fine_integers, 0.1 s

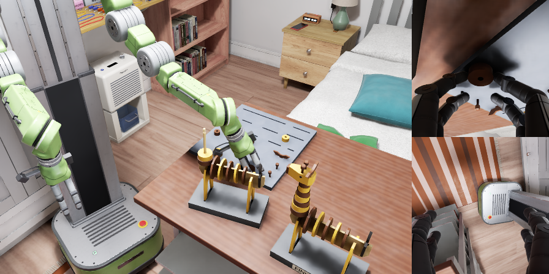R 387 -194 93, -23 0 -97, -97 1 23, 126, tips 18 -74 147, 18 74 147, -18 74 147, -18 -74 147. L 639 348 39, 21 37 -91, -86 50 0, 36, tips 18 26 147, 18 -26 147, -18 -25 147, -18 25 147. Base. Camera 1234 -314 855, -62 48 -62, 63 77 -3
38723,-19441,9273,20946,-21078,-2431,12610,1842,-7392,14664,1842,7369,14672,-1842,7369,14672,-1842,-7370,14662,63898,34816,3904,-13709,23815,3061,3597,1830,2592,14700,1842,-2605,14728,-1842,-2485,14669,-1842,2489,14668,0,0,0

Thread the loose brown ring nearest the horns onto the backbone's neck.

38732,-19448,9264,20937,-21069,-2436,12610,1842,-7381,14669,1842,7362,14675,-1842,7362,14675,-1842,-7321,14719,63857,34750,3881,-13707,23822,3061,1815,1830,1760,14395,1842,-1261,14267,-1842,-1386,14304,-1842,1389,14303,-3,-3,-1
